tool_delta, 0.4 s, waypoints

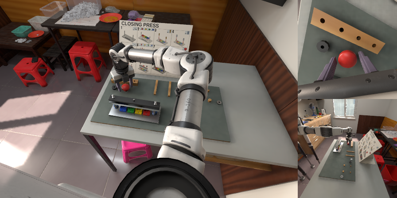R -133 579 551, 0 100 0, 88 0 48, 59. Base. Camera 1415, 0 78 63, 100 0 0

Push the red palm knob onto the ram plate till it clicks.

R500500500500500500474 B500500500
